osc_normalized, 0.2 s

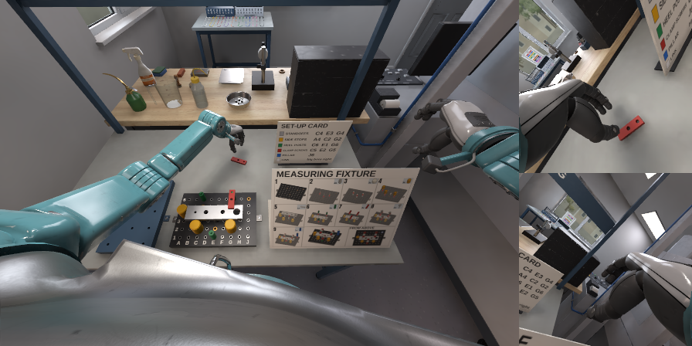R 502 -269 384, 56 0 -83, 83 0 56, 65, tips 15 6 125, 24 87 125, 7 87 126. L 613 252 103, -1 0 -100, -99 13 1, 34, tips 15 -22 124, 24 -71 125, 6 -71 125. Base. Head 14 53. Camera 97 18 660, 58 15 -80, 25 -97 0

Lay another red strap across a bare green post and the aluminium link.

[0.000, 0.000, 0.000, 0.000, 0.000, 0.000, -0.37, 0.000, 0.000, 0.000, 0.000, 0.000, 0.000, 0.000, 0.000, 0.000, -0.001, 0.004, -0.201, 0.000, 0.000, 0.000, 0.29, 0.000, 0.000, 0.000, 0.000, 0.000, 0.000, 0.000, 0.000, 0.000, 0.000, 0.000, 0.000, 0.000, 0.000]
